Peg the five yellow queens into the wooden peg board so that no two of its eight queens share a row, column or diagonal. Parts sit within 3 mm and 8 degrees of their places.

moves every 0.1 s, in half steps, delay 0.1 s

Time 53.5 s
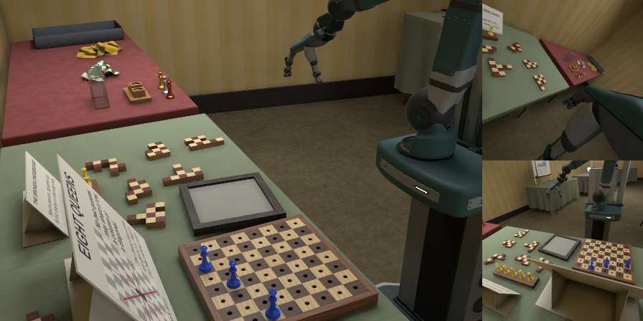C526 R542605600500600500430500572096t515488623i521606624m504606625e624526522

hold
Rm500498500
Ri498500500m500481499
Ri496500500m500456485
Ri495500500m501444462
Rm502457456
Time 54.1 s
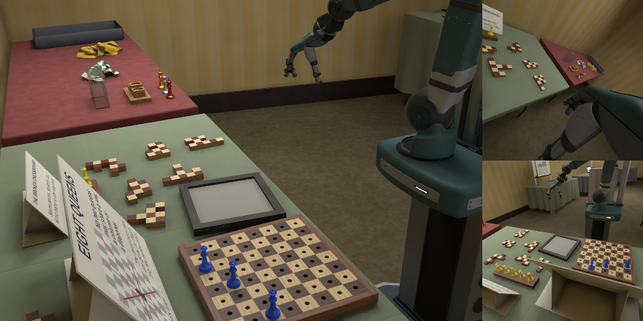C526 R542605600500600500430500572087t515488623i519605624m504574619e624526522

Ri498500500m502480467
Rm501495486
Rm501498493
Rm500500495
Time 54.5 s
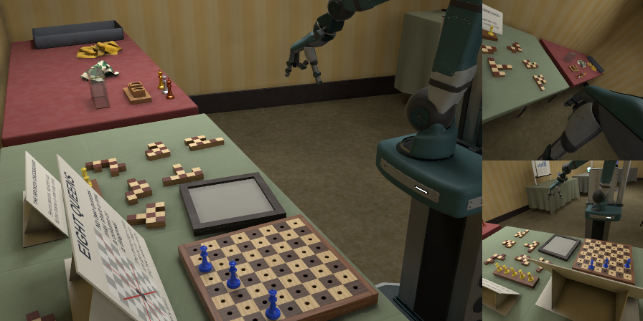C526 R542605600500600500430500572072t515488623i516605624m506544579e624526522

hold
hold
Re499492503
hold
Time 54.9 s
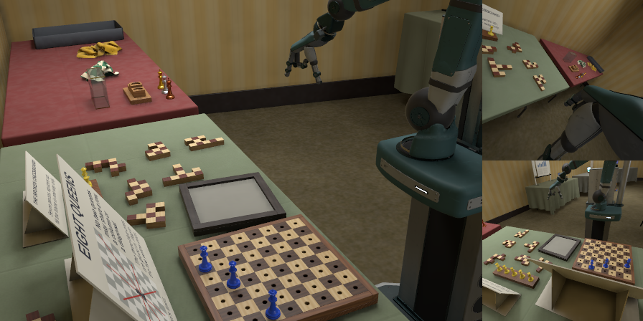C526 R542605600500600500430500572072t515488623i516605624m506544574e624526522

R500502500e495484504
Re494482505
Re494476507
Re493476508
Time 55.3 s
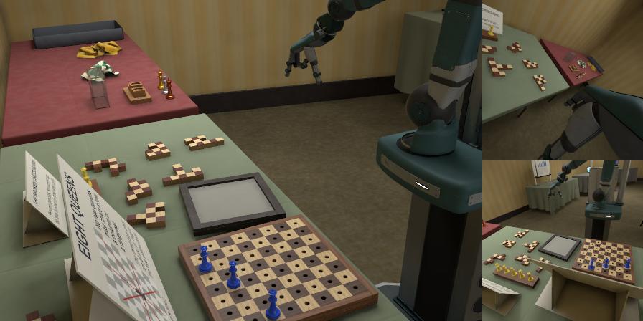C526 R542605600500600500430500572072t515488623i516605624m506544574e624523523

Re493472508
Re491470509
Re490466511
R500502500e488464512
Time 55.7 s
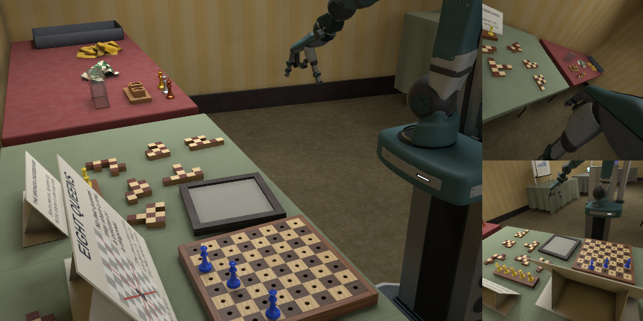C526 R542605600500600500430500572072t515488623i516605624m506544574e622517525

Re487462515
Re485460516
Re482456519
Re480456520
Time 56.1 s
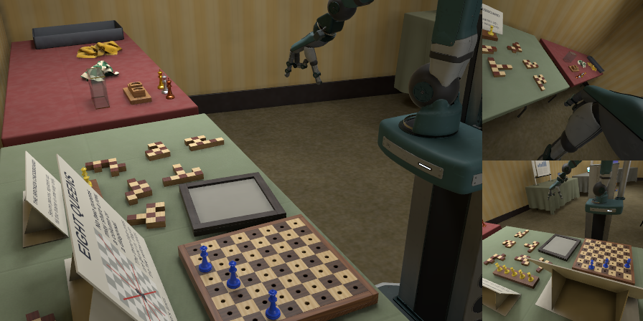C526 R542605600500600499430500572072t515488623i516605624m506544574e619509527

Re479456521
Re479456523
Re476456524
Re474456525
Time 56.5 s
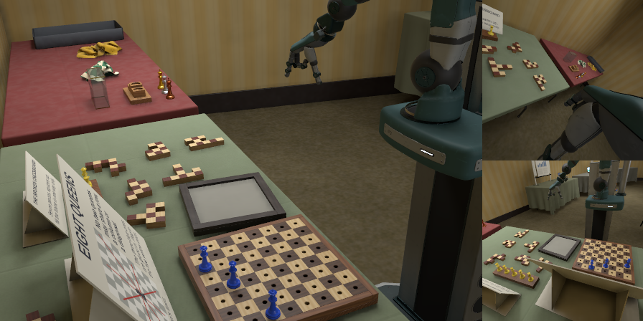C526 R542605600500600499430500572072t515488623i516605624m506544574e615500532

Re473456528
Re471458528
Re471458528
Re470460531
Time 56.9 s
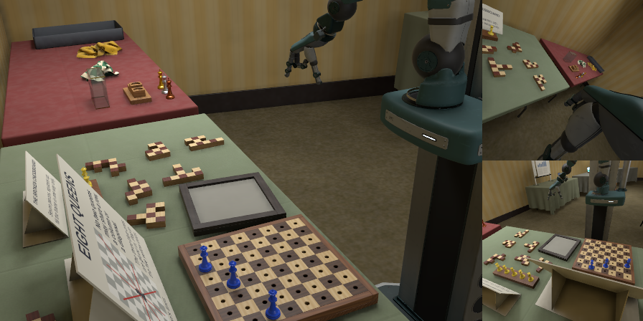C526 R542605600500600499430500572072t515488623i516605624m506544574e609491537

Re468462532
Re468464532
Re468466532
Re468466532
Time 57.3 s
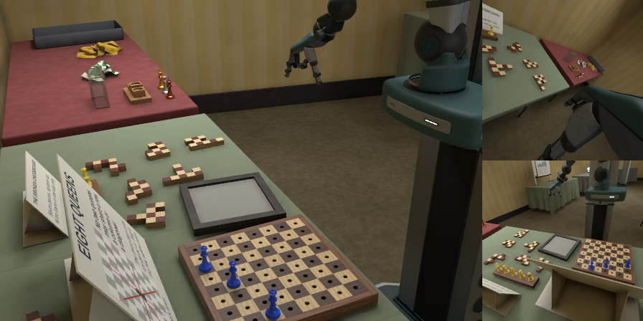C526 R542605600500600499430500572072t515488623i516605624m506544574e603483544

Re467468535
Re466470535
Re466472535
Re466474535
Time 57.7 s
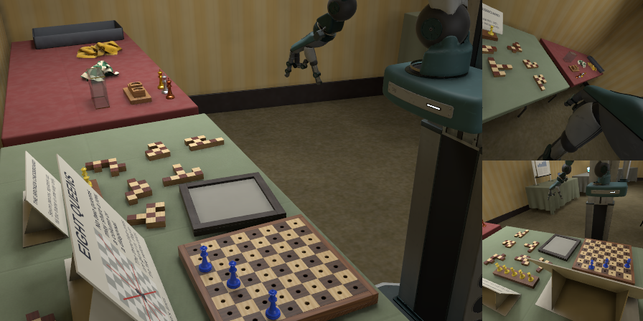C526 R542605600500600499430500572072t515488623i516605624m506544574e596476551

Re466476535
Re466478535
R500498500e466478535
Re466480535
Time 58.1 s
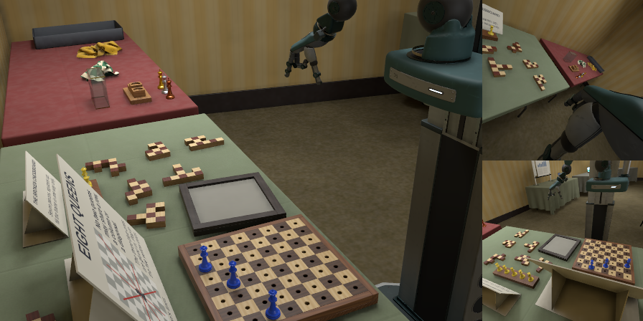C526 R542605600500600499430500572072t515488623i516605624m506544574e589471558

Re467484535
Re473488528
Re478490523
Re482492519
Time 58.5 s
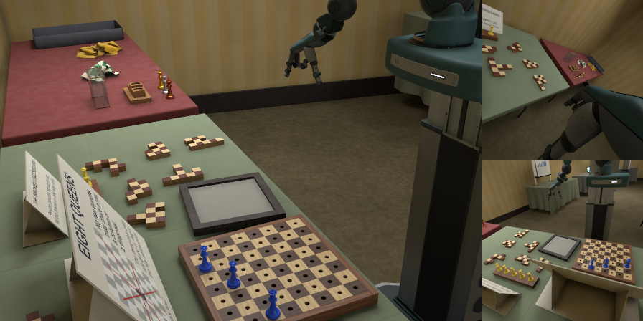C526 R542605600500600499430500572072t515488623i516605624m506544574e582467565

Re483492516
Re486494513
hold
R500498500e493496508
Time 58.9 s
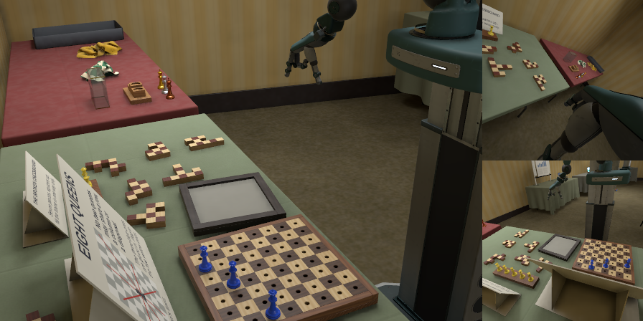C526 R542605600500600499430500572072t515488623i516605624m506544574e578466569

Re493496508
hold
hold
hold
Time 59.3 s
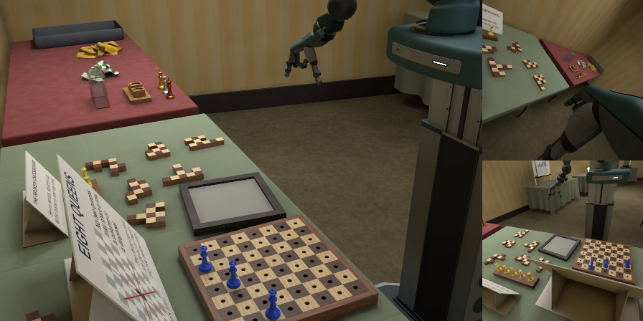C526 R542605600500600500430500572072t515488623i516605624m506544574e577466570

hold
B500500496
B500500485
B500500468
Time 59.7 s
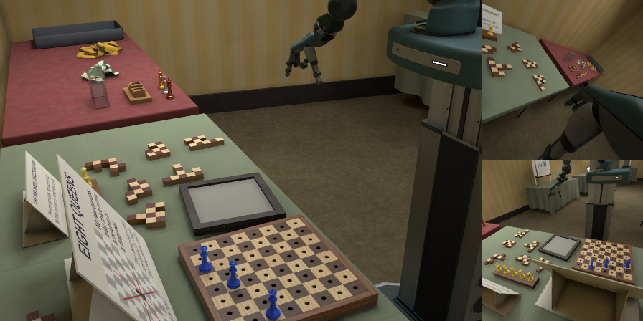C526 R542605600500600500431500572072t515488623i516605624m506544574e577466570

R501500502 B500500452
B500500440
B500500432
B500500428
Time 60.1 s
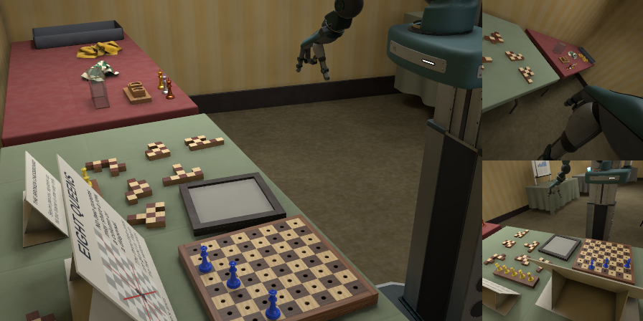C526 R552605612500600500442500581072t515488623i516605624m506544574e581466576

B500500428
B500500433
B500500442
B500500455
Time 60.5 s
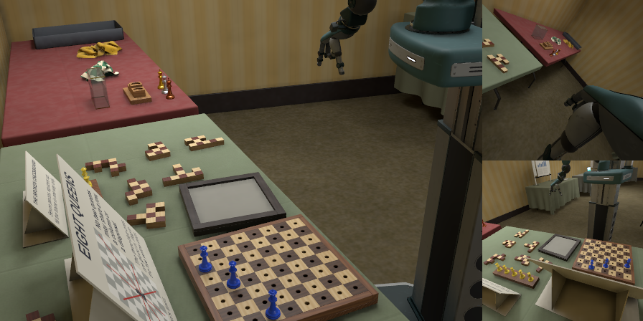C526 R568605626500600500459500591072t515488623i516605624m506544574e589466584

B500500470
B501500487
R499498498 B509500498
B523500502
